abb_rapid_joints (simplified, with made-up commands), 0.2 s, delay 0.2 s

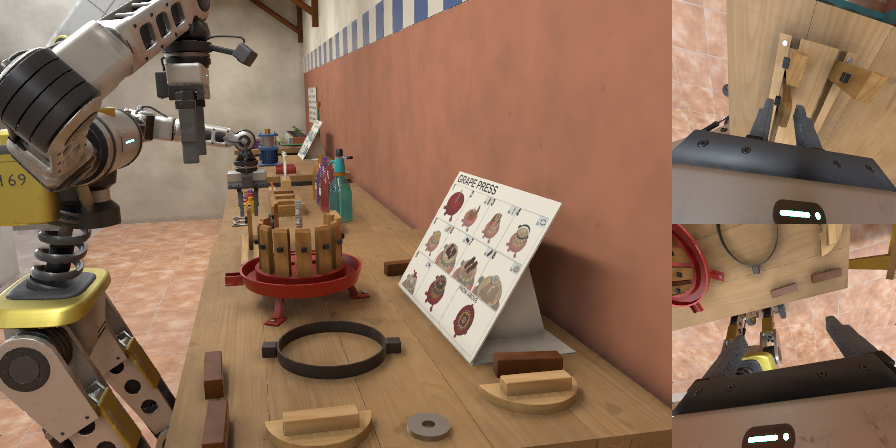R joints 129 71 -84 126 -51 115 -115, 260 -270 372, 0 0 -100, 0 -100 0, 110. L joints 70 97 -81 98 -89 79 -89, 316 535 120, 0 0 -100, 100 1 0, 29. Torso joints 399. Base. Camera 349 -1135 445, 13 97 -22, 99 -14 -3
T_ROB_R: MoveAbsJ [129.4,70.7,-84.2,126.5,-51.1,114.7,-114.5], v10, fine, tool0;
T_ROB_R: g_MoveTo 110.0;
T_ROB_L: MoveAbsJ [69.9,97.3,-80.7,98.3,-89.1,79.4,-88.5], v10, fine, tool0;
T_ROB_L: g_MoveTo 29.0;
Set_torso [399.5];
Set_base [0.0,0.0,0.0];

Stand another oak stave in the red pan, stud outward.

T_ROB_L: MoveAbsJ [69.6,97.4,-80.9,98.1,-88.7,78.5,-88.9], v10, fine, tool0;
T_ROB_L: g_MoveTo 0.0;
